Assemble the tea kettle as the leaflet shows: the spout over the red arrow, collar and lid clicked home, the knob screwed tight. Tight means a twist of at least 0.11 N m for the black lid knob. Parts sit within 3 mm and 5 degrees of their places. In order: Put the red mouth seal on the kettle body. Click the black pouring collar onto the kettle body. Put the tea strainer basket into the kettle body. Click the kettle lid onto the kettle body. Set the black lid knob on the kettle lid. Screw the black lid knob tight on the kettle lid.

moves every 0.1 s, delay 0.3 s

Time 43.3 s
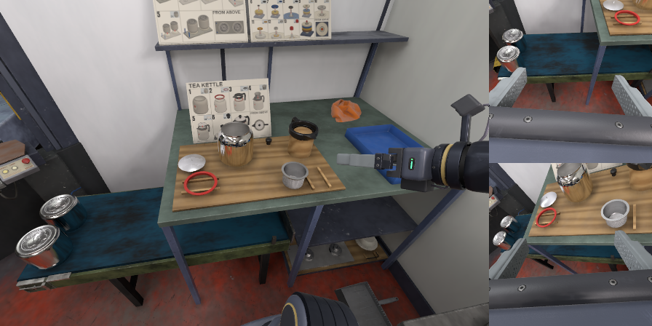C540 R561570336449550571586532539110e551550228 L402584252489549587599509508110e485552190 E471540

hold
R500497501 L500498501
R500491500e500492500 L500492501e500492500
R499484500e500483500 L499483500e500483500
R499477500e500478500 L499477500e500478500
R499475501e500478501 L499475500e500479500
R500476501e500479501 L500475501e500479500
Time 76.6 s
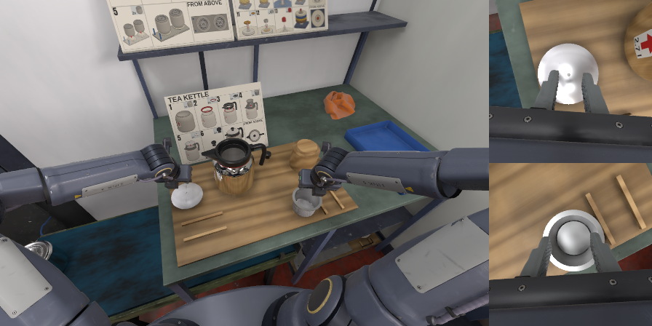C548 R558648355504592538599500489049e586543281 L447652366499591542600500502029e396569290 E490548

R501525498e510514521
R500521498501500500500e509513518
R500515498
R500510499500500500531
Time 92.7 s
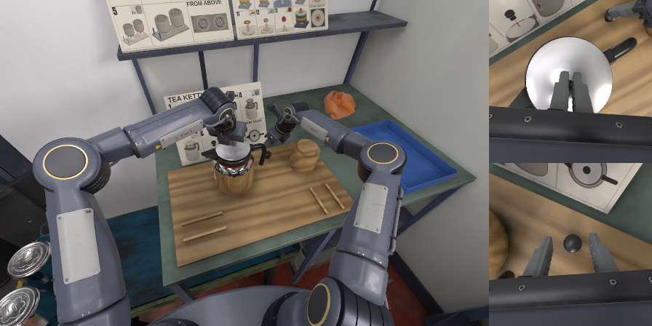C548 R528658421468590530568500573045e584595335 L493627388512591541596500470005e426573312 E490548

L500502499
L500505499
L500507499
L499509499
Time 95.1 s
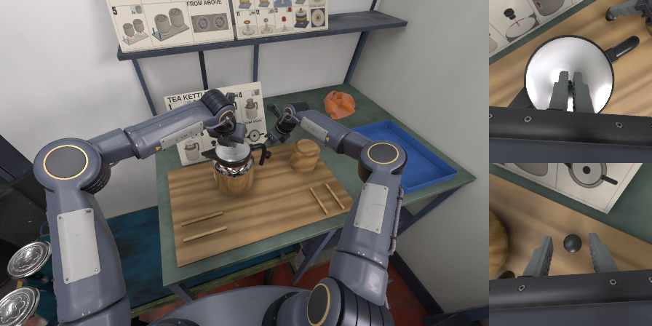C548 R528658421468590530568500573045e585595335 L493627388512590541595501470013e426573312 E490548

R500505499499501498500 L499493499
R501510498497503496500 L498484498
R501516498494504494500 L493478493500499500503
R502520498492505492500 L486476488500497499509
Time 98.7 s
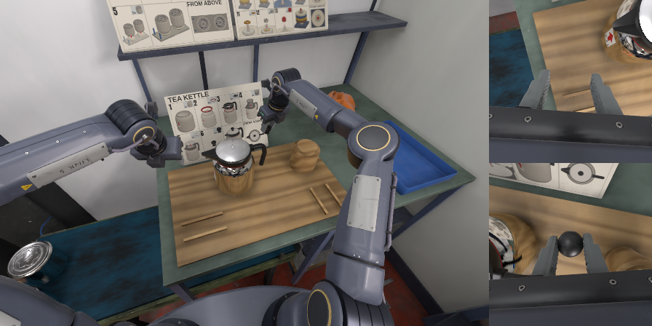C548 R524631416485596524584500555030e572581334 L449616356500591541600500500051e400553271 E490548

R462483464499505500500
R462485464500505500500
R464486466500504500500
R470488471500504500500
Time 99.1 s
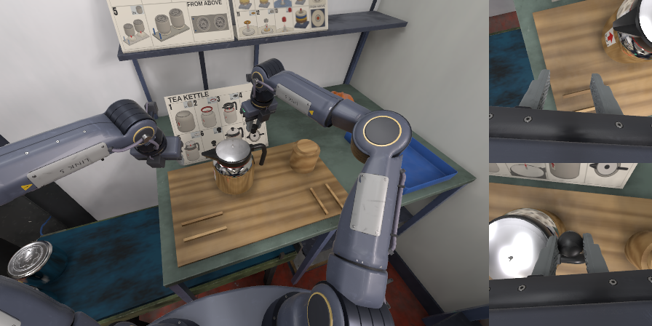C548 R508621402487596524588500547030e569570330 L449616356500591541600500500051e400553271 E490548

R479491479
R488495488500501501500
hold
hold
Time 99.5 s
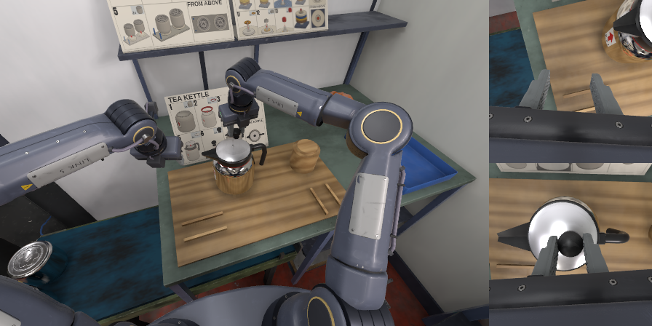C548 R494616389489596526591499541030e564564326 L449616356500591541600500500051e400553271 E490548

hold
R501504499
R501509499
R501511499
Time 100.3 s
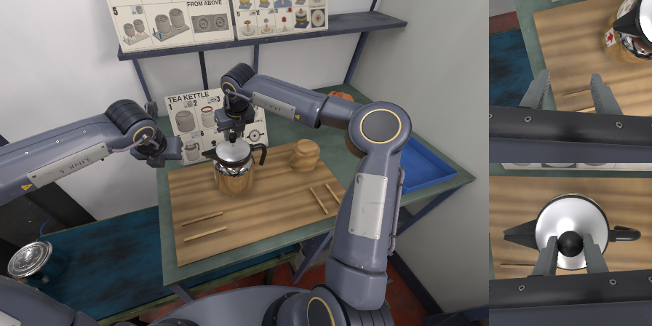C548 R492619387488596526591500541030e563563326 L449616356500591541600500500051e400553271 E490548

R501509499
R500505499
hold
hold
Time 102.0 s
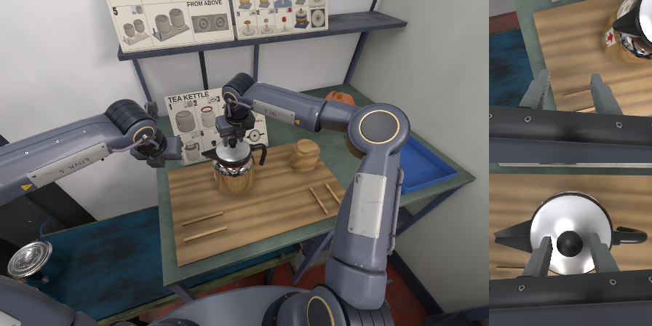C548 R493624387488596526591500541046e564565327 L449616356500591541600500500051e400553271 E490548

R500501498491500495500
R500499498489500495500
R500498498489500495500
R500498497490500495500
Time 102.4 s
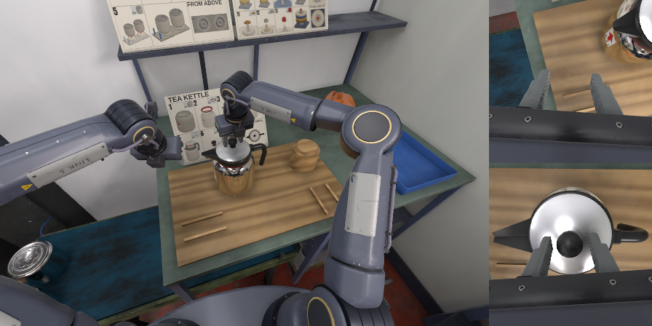C548 R493625387491598519591500541046e562566329 L449616356500591541600500500051e400553271 E490548

R501499498492500496500
R501499498495500498500
R500499498498500499500
hold
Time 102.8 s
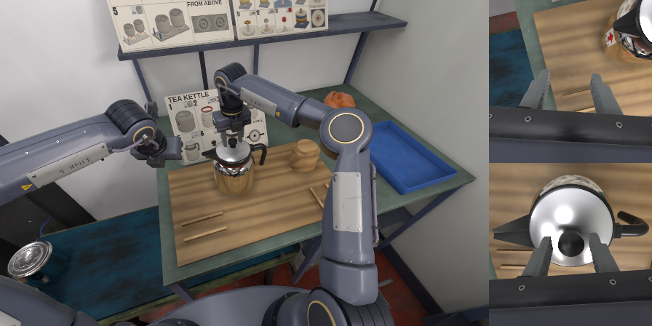C548 R493625387499600503591500541046e553570332 L449616356500591541600500500051e400553271 E490548

hold
hold
R501499500500478500494
R501499500500455500500
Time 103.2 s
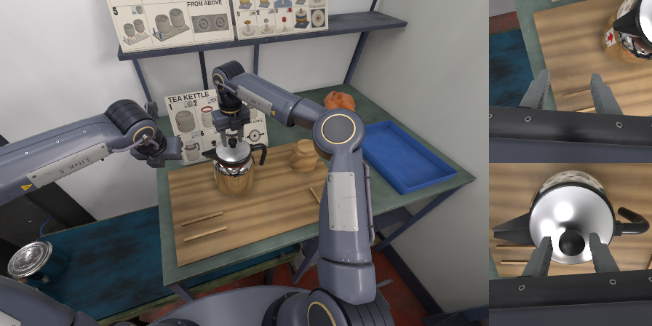C548 R492625386500600500591500541046e551572334 L449616356500591541600500500051e400553271 E490548

R501500499500447500500
R501500499500446500500
R501499499500446500500
R501499498500445500500
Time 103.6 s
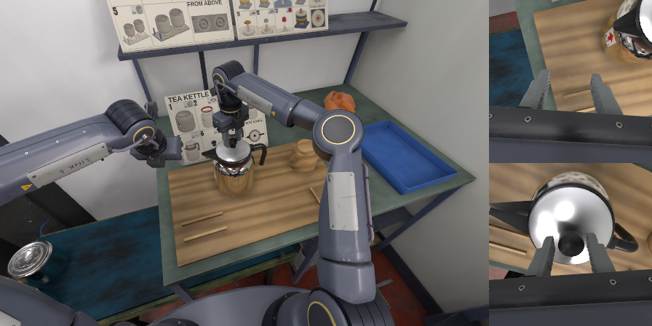C548 R493625387500600500566500575040e551573334 L449616356500591541600500500051e400553271 E490548

R500499499500446500500
R500500499500445500500
R501500499500446500500
R501499498500445500500
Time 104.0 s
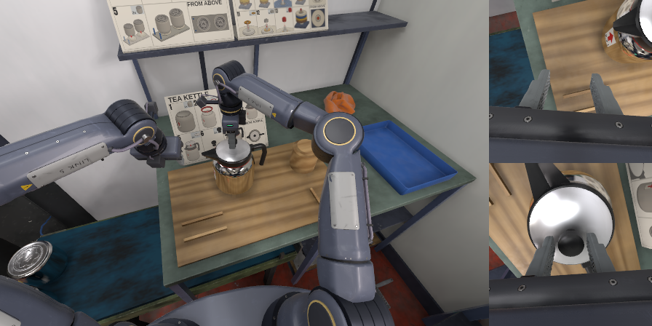C548 R493625386500600500490500600040e552576336 L449616356500591541600500500051e400553271 E490548

R500499499500446500500
R500499499500445500500
R501499499500446500500
R501500499500447500500
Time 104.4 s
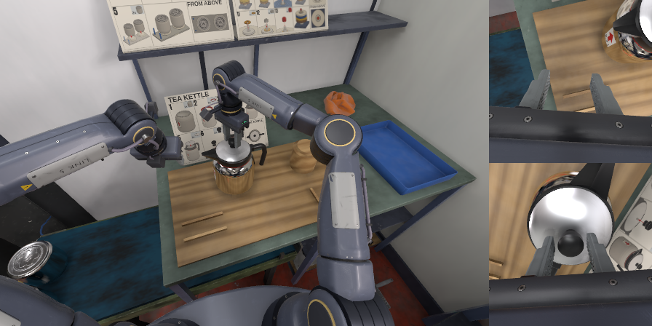C548 R493624386500600500421500561040e552578337 L449616356500591541600500500051e400553271 E490548

R501500499500446500500
R501499499500450500482
R500499498500469500500
hold
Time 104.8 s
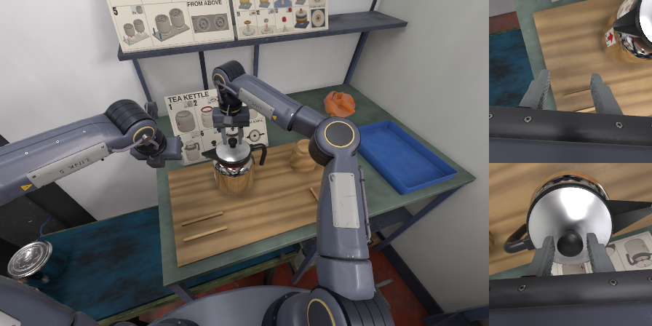C548 R493625387500600500401500485040e552581338 L449616356500591541600500500051e400553271 E490548

hold
R501499499500500500500
hold
hold
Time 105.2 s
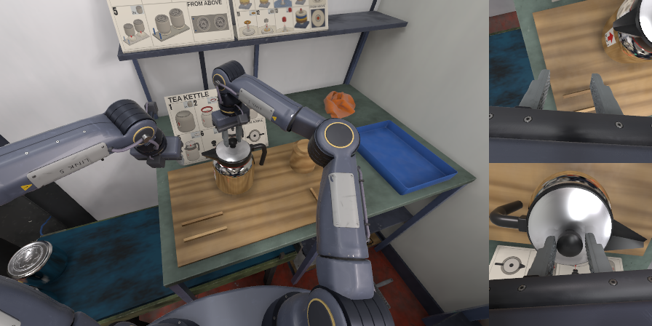C548 R493625387500600500414500450031e553582339 L449616356500591541600500500051e400553271 E490548

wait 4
R500499498
hold
hold
R500499498500522500500
R500500498500545500500
R500501498500553500500
R500501498500553500500
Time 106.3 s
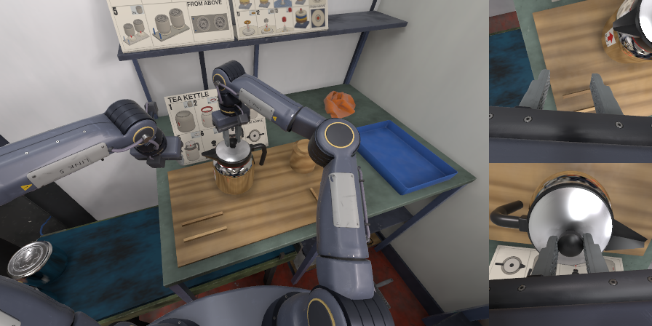C548 R493625386500600500414500449030e553582339 L449616356500591541600500500051e400553271 E490548

R500502498500555500500
R500503498500554500500
R500503498500555500500
R500503498500554500500
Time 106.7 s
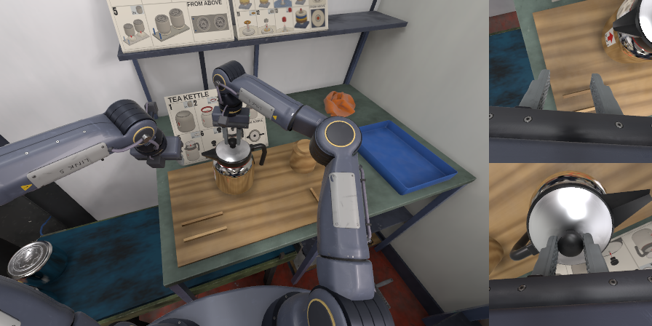C548 R493625386500600500402500520030e553580338 L449616356500591541600500500051e400553271 E490548

R500503498500554500500
R500503498500554500500
R500503498499554500500
R500503498499554500500
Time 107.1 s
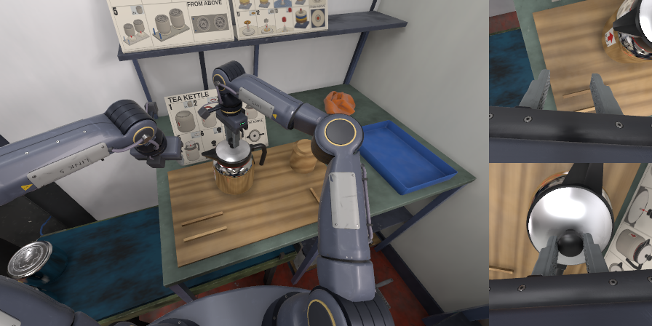C548 R493625387500600500447500585030e552577336 L449616356500591541600500500051e400553271 E490548

R500503498500555500500
R500503498500553500500
R500503498499555500500
R500503498499555500500
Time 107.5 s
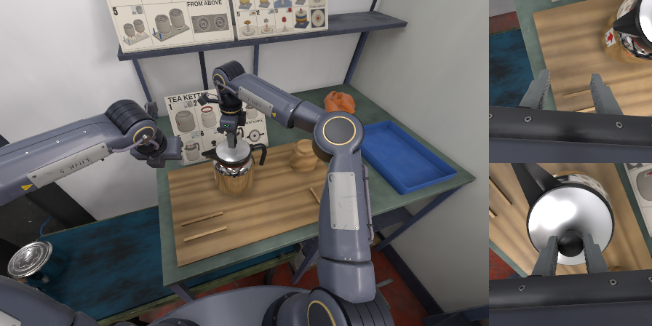C548 R493625387500600500526500597030e551574335 L449616356500591541600500500051e400553271 E490548

R500503498500555500500
R500503498500555500500
R500503498499554500500
R500503498499555500500
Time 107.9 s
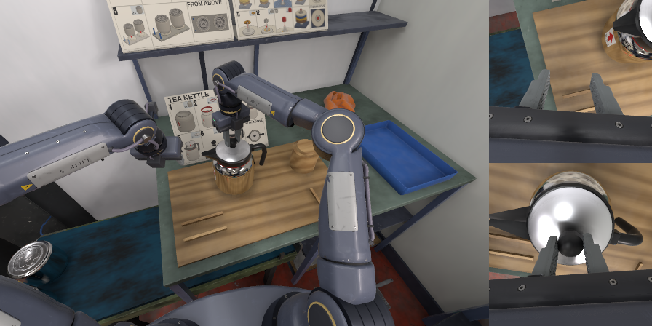C548 R493625387500600500587500549030e550572334 L449616356500591541600500500051e400553271 E490548

R500503498500555500500
R500502498500554500500
R500502498500554500500
R500501498500554501500
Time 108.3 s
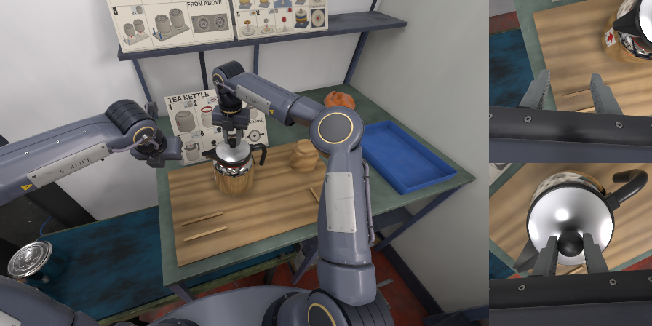C548 R493625387500600500595500469030e549569332 L449616356500591541600500500051e400553271 E490548

R500501498500554501500
R500500498500555500500
R500499498500555500500
R500499498500550500510
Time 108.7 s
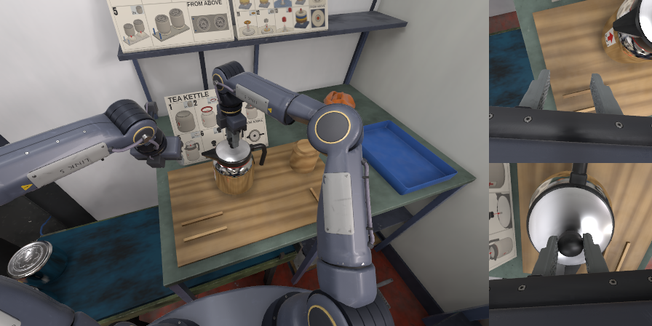C548 R493625387500600500543500410030e547566330 L449616356500591541600500500051e400553271 E490548

R500499498500533500500
hold
R500499499500502500500
hold
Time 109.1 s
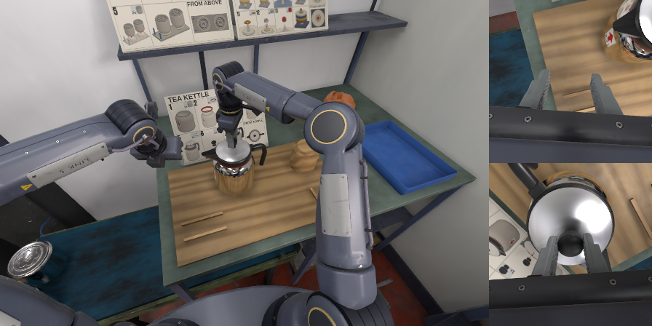C548 R493625386500600500466500406030e545564328 L449616356500591541600500500051e400553271 E490548

hold
hold
hold
hold
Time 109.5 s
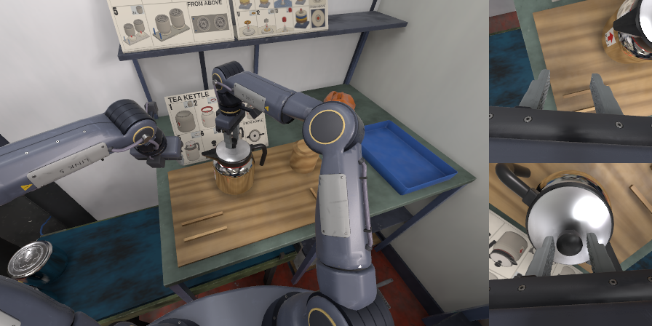C548 R493625386500600500456500410040e545564328 L449616356500591541600500500051e400553271 E490548

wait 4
R501499499500477501500
R501499499500455501500
R501500499500446500500
R501500499500445500500
R501499499500446500500
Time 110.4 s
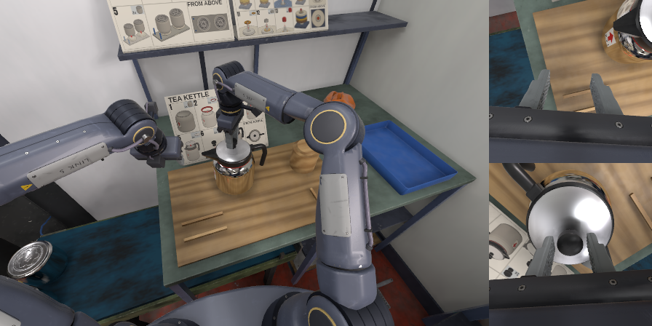C548 R493625386500600500477500403040e545564328 L449616356500591541600500500051e400553271 E490548

R501499499501445500500
R501500499501445500500
R500500498500445500500
R500499499500445500500
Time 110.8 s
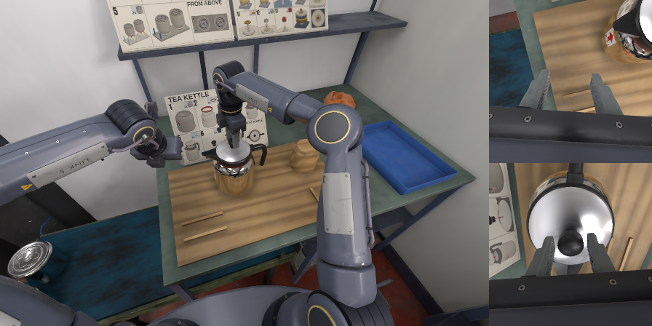C548 R493625387500600500555500416040e547567330 L449616356500591541600500500051e400553271 E490548

R500499499500445500500
R501500499500446500500
R501500499500445500500
R501499499500446501500
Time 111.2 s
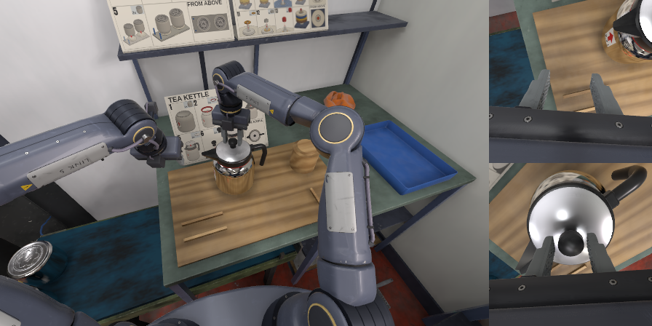C548 R493625387500600500599500484040e549569332 L449616356500591541600500500051e400553271 E490548

R500499498500447501500
R501500499500446500500
R501500499500445500500
R500499499500445500500
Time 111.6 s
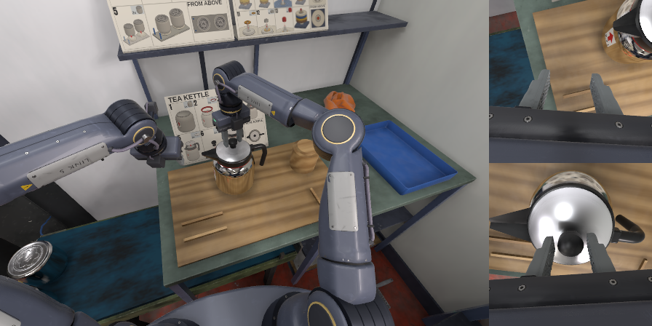C548 R493625387500600500580500560040e551572334 L449616356500591541600500500051e400553271 E490548

R500499499501445500500
R501499499500446500500
R501499499500445500500
R501499499500446500500
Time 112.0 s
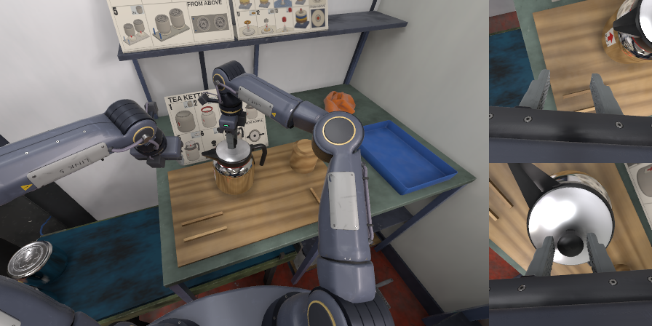C548 R493625386500600500511500599040e551575335 L449616356500591541600500500051e400553271 E490548

R501500498500445500500
R500500498500445500500
R500499499500444500500
R501499499500445500500
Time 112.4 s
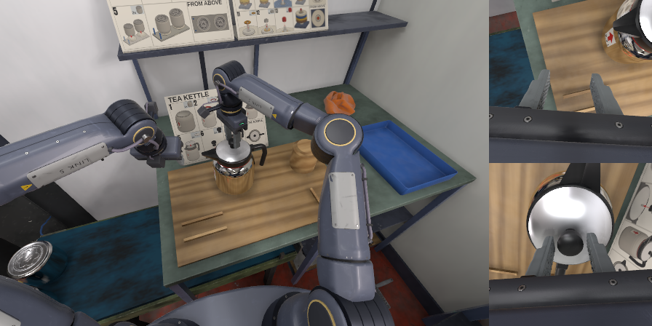C548 R493625387500600500435500576040e552577337 L449616356500591541600500500051e400553271 E490548

R501499499500446500500
R501500499500445500500
R500500499500449500481
R500499499500469500500
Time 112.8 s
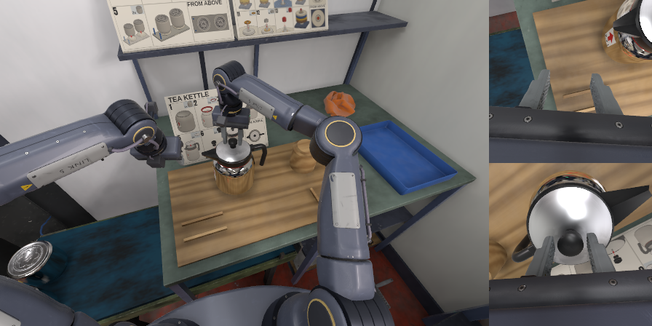C548 R493625386500600500400500505040e553580338 L449616356500591541600500500051e400553271 E490548

R500499499500489500500
hold
hold
hold
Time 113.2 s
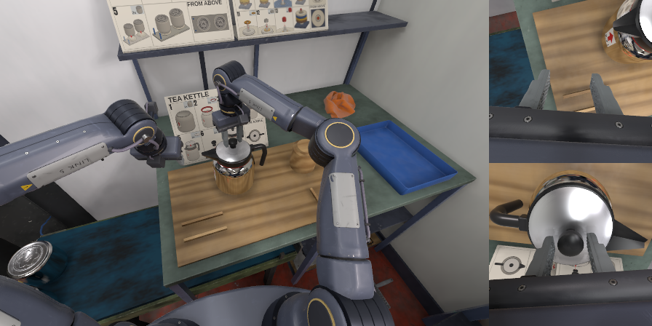C548 R493625387500600500414500448040e553582339 L449616356500591541600500500051e400553271 E490548

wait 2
R501500498500523500500
R501501498500546500500
R501501498500553500500
R500502498500554500500
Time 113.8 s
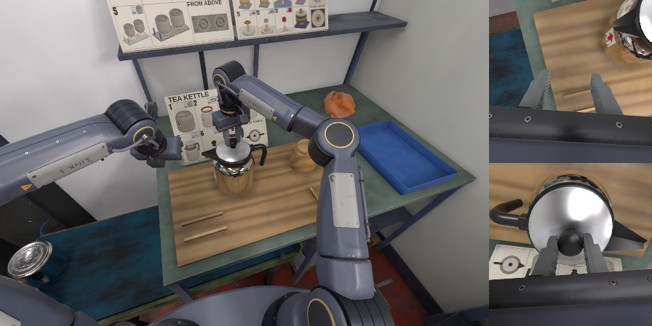C548 R493625387500600500412500452030e553582339 L449616356500591541600500500051e400553271 E490548

R500503498500555500500
R500503498500555500500
R500503499500555500500
R500503499500556500500e499500500
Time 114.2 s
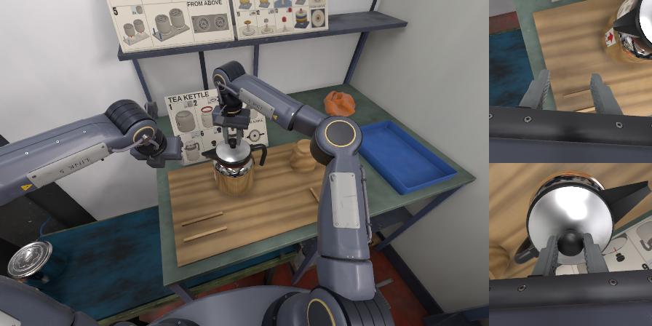C548 R493625387500600500404500529030e553579338 L449616356500591541600500500051e400553271 E490548

R500503499500555500500
R500503499500554500500
R500503499500555500500
R500503499500556500500
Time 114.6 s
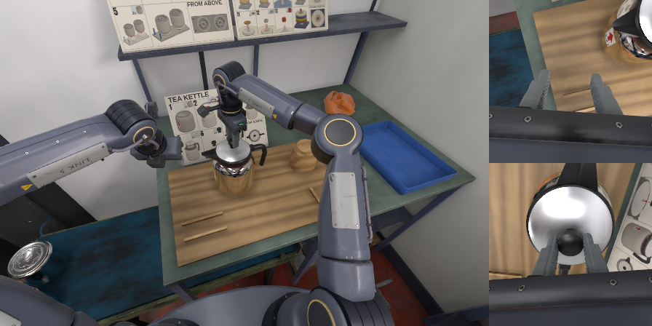C548 R493625387500600500457500590030e552578337 L449616356500591541600500500051e400553271 E490548

R500503499500555500500
R500503499500554500500
R500503499500555500500
R500503499500555500500
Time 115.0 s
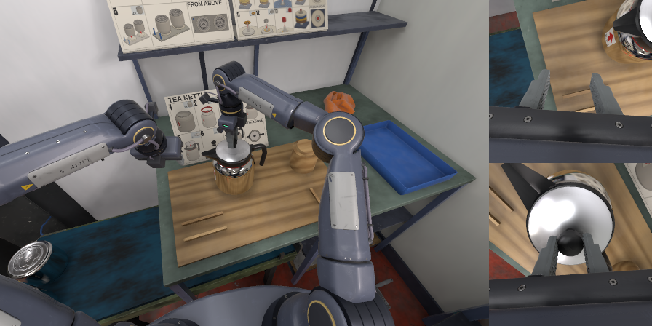C548 R493625387500600500537500593030e552575336 L449616356500591541600500500051e400553272 E490548

R500503499500555500500
R500503499500554500500
R500503499500556500500
R500503499500556500500
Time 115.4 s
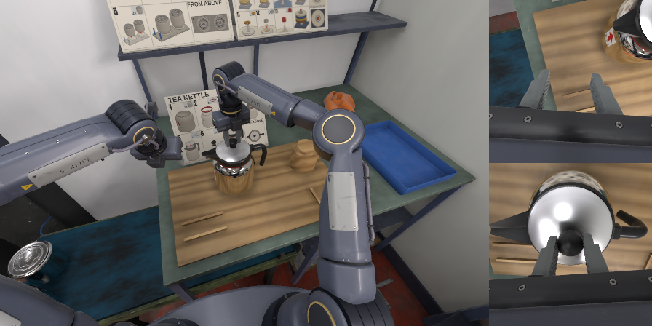C548 R493625387500600500593500537030e551573334 L449616356500591541600500500051e400553272 E490548

R500503499500554500500
R501503499500554500500
R501503499500556500500
R501502499500555500500
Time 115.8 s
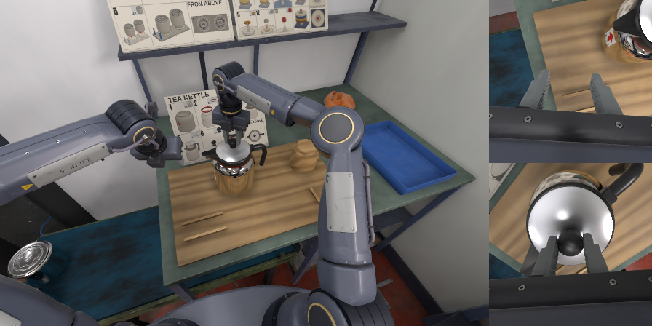C548 R493625387500600500590500457030e549570332 L449616356500591541600500500051e400553272 E490548

R501501499500555500500
R501501499500555500500
R501500499500556500500
R501499499500551500510
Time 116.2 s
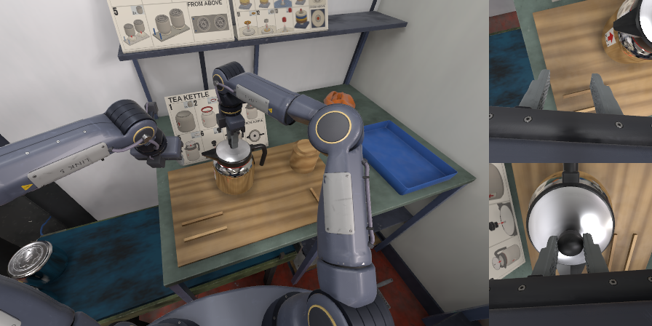C548 R493625387500600500530500405030e548567330 L449616356500591541600500500051e400553272 E490548

R501499499500533500500
R501499499500512500500
R501499499500503500500
hold
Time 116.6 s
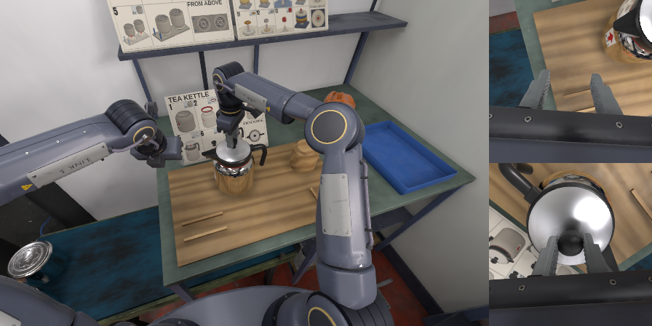C548 R493625387500600500456500410030e546564328 L449616356500591541600500500051e400553271 E490548

hold
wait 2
R500500499500477500500
R500500499500454500500
R501499499500445500500
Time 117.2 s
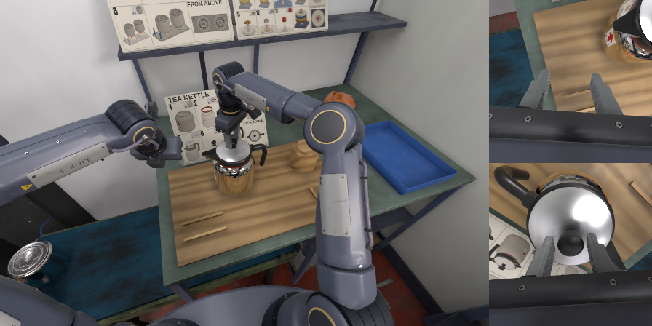C548 R493625387500600500451500413040e545564328 L449616356500591541600500500051e400553271 E490548

R501499498500444500500
R501500498500445500500
R501500499500446501500
R500499499500445501500
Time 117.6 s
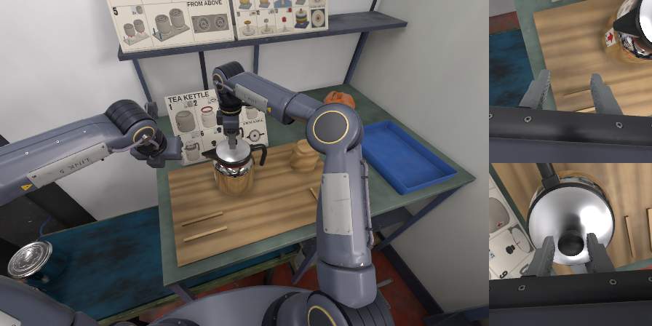C548 R493625387500600500514500401040e547566329 L449616356500591541600500500051e400553271 E490548

R501499499501445500500
R500499499501445500500
R500500499500445500500
R501500499500445500500
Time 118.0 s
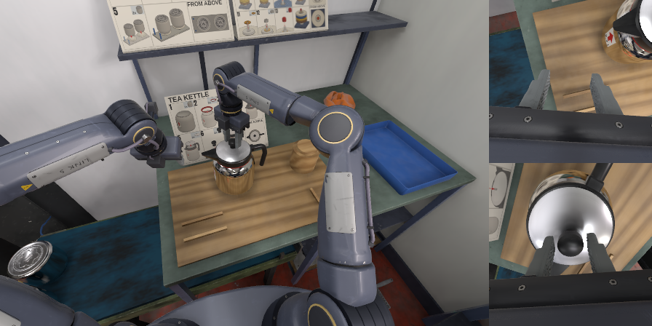C548 R493625386500600500582500442040e549569331 L449616356500591541600500500051e400553271 E490548

R501499499500445500500
R501499498500445500500
R501500499500446500500
R501500499500446500500
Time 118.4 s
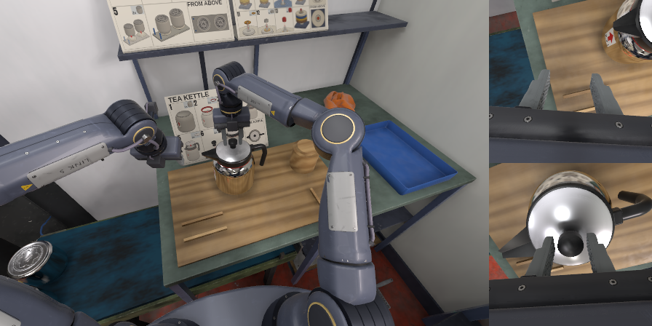C548 R493625386500600500598500521040e550571333 L449616356500591541600500500051e400553271 E490548

R500499499500445500500
R500499499500444500500
R500499499500446500500
R501500499500446501500
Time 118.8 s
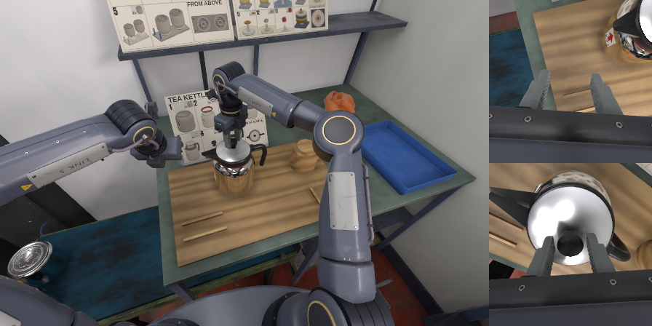C548 R493625387500600500551500586040e551574335 L449616356500591541600500500051e400553271 E490548

R501499499500445501500
R501499498500444500500
R500499498500445500500
R500500499500445500500
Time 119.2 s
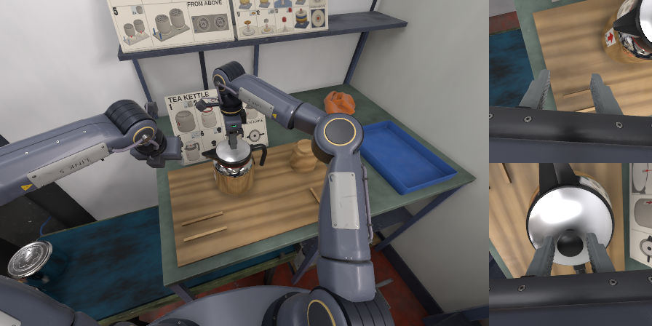C548 R493625387500600500472500596040e552577336 L449616356500591541600500500051e400553271 E490548

R501500500500446500500
R501499499500445500500
R501499498500445500500
R500500498500446500500
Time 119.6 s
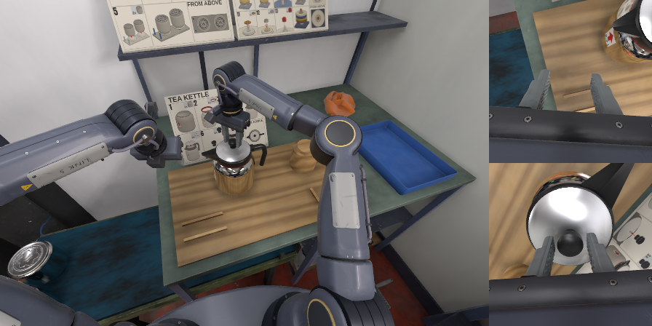C548 R493625387500600500410500545040e553579337 L449616356500591541600500500051e400553271 E490548

R500500499501449500482
R501499499501469500500
R501499499500489500500
hold
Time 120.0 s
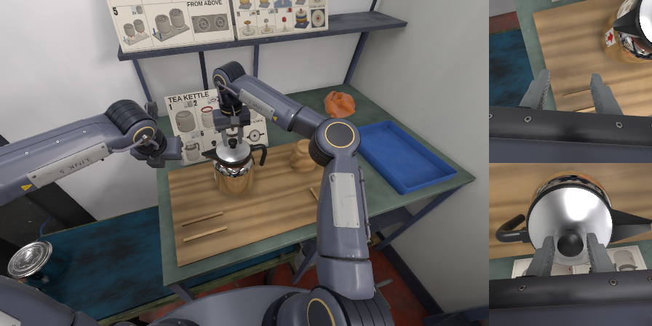C548 R493625386500600500406500465040e553582339 L449616356500591541600500500051e400553271 E490548

hold
hold
hold
hold
